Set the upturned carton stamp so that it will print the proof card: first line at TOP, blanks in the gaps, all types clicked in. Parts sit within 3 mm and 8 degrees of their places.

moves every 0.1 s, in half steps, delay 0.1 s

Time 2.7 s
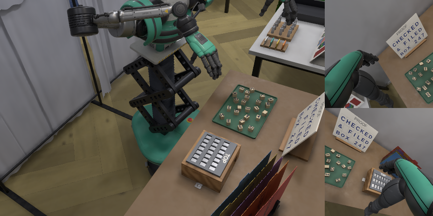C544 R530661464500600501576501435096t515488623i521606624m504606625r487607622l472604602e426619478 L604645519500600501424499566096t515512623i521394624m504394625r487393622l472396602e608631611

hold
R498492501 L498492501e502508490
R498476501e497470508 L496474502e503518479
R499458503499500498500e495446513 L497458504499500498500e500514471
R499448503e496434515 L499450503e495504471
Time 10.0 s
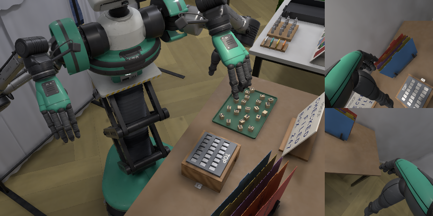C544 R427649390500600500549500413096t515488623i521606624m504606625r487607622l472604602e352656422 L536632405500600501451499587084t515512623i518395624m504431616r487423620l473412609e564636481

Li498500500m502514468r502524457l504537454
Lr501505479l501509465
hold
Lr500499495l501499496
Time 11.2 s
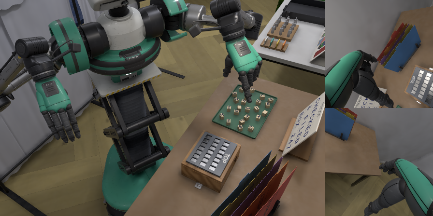C544 R427649390500600500549500413096t515488623i521606624m504606625r487607622l472604602e352656422 L549639410507599510460493591072t515512623i515394624m506456575r490460566l479461559e569635489

L595552550520518495500e528502577
L600554561519520498500e525498590
L606560573518520500500e521496603
L608564586515520504500e513494607
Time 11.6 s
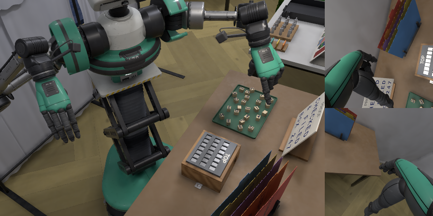C544 R427649390500600500549500413096t515488623i521606624m504606625r487607622l472604602e352656422 L569650422512597523473481594072t515512623i515394624m506456575r490460566l479461559e575635506

L604568597512520507500e505500613
L599568605509518509500e496508617
L592570613503516512500e488508614
L584570619498514514500e478510615
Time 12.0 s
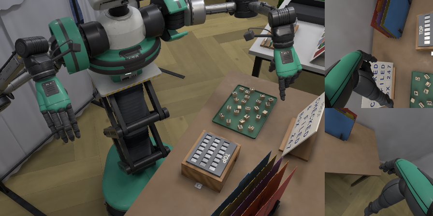C544 R427649390500600500549500413096t515488623i521606624m504606625r487607622l472604602e352656423 L591665443510595529488472595072t515512623i515394624m506456575r490460566l479461559e576635530

L572568623493512512500
L561568622490508511500
Re500498500 L548568619487504511500e453518596
L539562614484502508500e448522587
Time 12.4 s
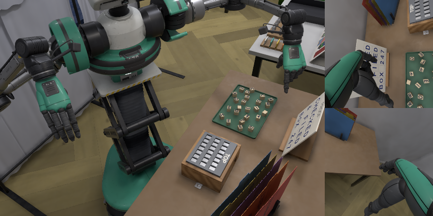C544 R427649390500600500549500413096t515488623i521606624m504606625r487607622l472604602e352656422 L605680469503597523497477597072t515512623i515394624m506456575r490460566l479461559e569637553

L530558603480500505500e447522579
L520556597484498503500e448518567
L514548584483496502500
L509544573485494501500
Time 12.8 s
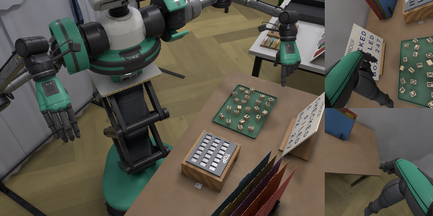C544 R427649390500600500549500413096t515488623i521606624m504606625r487607622l472604602e352656422 L610692490500600510497490599072t515512623i515394624m506456575r490460566l479461559e558641570

L504536560488494499500
L502528546491496500500
L501520530494496501500
L500510518
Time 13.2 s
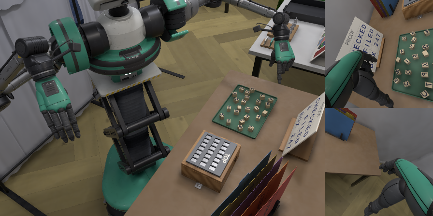C544 R427649390500600500549500413096t515488623i521606624m504606625r487607622l472604602e352656422 L611700502500600501494499600072t515512623i515394624m506456575r490460566l479461559e549644578

L499504507
L501500502500500500500
hold
hold
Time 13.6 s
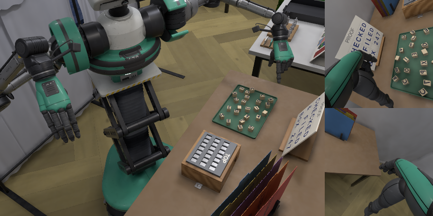C544 R427649390500600500549500413096t515488623i521606624m504606625r487607622l472604602e352656422 L611701504500600500493500600072t515512623i515394624m506456575r490460566l479461559e548644579

L498494501500504500500t500497501i500502501
L495490503500512500500t500492502i500508502
L482496513500528500500t500489501i500512501
L468508526500544500500t500488500i500511500
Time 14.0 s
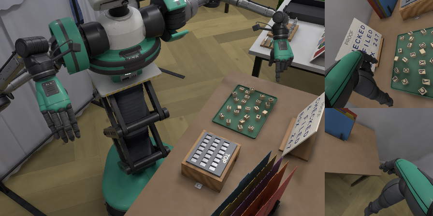C544 R427649390500600500549500413096t515488623i521606624m504606625r487607622l472604602e352656422 L611699504500600500499500600063t515507625i515401626m506456575r490460566l479461559e548644579

L459522535500558500500t500490500i500507499
L459532535500568500500t500489500i500508500e506508495
L462540532500574500500t500487500i500512500e518506487
L468546526502576499500t500489500i500511500e527504478
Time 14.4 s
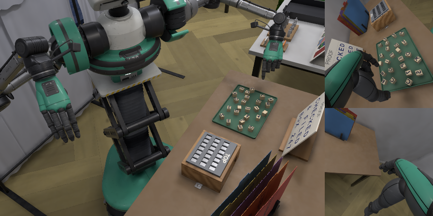C544 R427649390500600500549500413096t515488623i521606624m504606625r487607622l472604602e352656422 L602705511501600500542500591043t515493625i515413626m506456575r490460566l479461559e548645579

L475552521502576499500t500490500i500510500
L481558516503574501500t500491500i500512500
L487562511501574502500t500491500i500512500
L492564506500572500500t500491500i500506500
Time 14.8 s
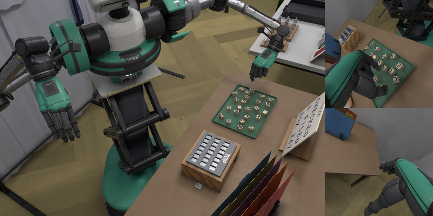C544 R427649390500600500549500413096t515488623i521606624m504606625r487607622l472604602e351656422 L597716515501600500583500555022t515480625i515428626m506456575r490460566l479461559e554645573

L496556502500558500500t500496500i500504500
L498544501502540499500
L500528500502522499500t500496499i500506499m500500499r500500499
L500514500t500498500i500501500m500501500
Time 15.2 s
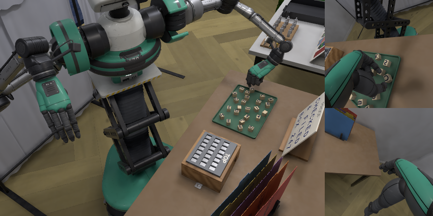C544 R427649390500600500549500413096t515488623i521606624m504606625r487607622l472604602e351656422 L596727516500600500598500520014t515474625i516434626m506456575r490460566l479461559e563644564

L500506500
Li499498500
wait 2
L497498499i500499500
L493500499500502500500
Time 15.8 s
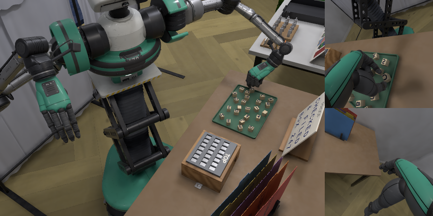C544 R427649390500600500549500413096t515488623i521606624m504606625r487607622l472604602e351656422 L596729516500600500598500519011t515472625i515435625m506457575r490460566l479461559e564644562

L495506498
L498512501
R500500500 L500518500
L500522500t500496500i500503500e507490488
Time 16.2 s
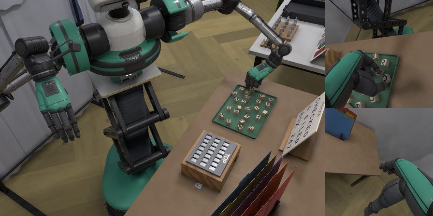C544 R427649390500600500549500413096t515488623i521606624m504606625r487607622l472604602e351656422 L596730516500600500598500518011t515472625i515434625m506457575r490460566l479461559e564644562

L500518500t499494500i500505500
L500512500i500505500
L500508500t500496499i500503499
Lt502491497i502508497m500500498r500499498l500500498
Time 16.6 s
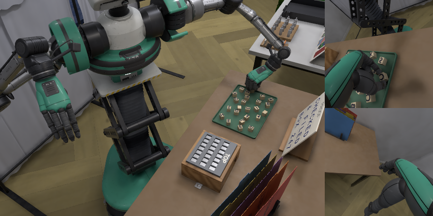C544 R427649390500600500549500413096t515488623i521606624m504606625r487607622l472604602e352656422 L596734516500600500598500518007t514469625i515437626m506457574r490460566l479461559e566642560

L500502500t502487496i502511496m500500497r500500497
Lt502487496i502512496m500500497r500500497l501500497
Lt501487496m500500497r500500497
Li502512496m500500497r500500497l501499498
Lm500500497r500500497l500500498
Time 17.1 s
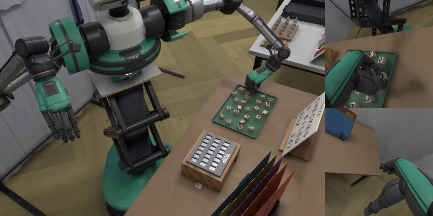C544 R427649390500600500549500413096t515488623i521606624m504606625r487607622l472604602e352656422 L596734516500600500598500518005t515468624i516438625m506457571r490460562l479461556e566642560

L500494500
L500482500500498500500t502487496m500500497r500499497l500500498
L499454498500492500500
L495424494500482500500m500500497r500499498l500499498
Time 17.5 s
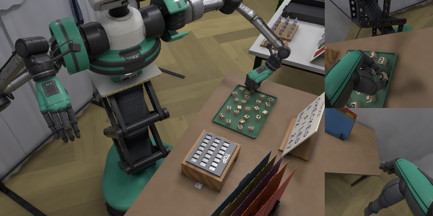C544 R427649390500600500549500413096t515488623i521606624m504606625r487607622l472604602e352656422 L596732516500600500598500519005t515467624i516438625m507457568r490460559l479460554e565642560

L486400476502466499500
L474390455504454500500m500499497r500499498
L460404426504446500500
L449428403504440500500r499499499l500499499
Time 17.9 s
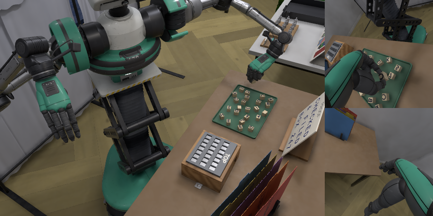C544 R427649390500600500549500413096t515488623i521606624m504606625r487607622l472604602e352656422 L593713510501600501592498540005t515467624i516438625m507456565r490459557l478459552e558642570

L441452386505436502500
L438468379504434503500
L434480376504432503500
L434486376502432504500
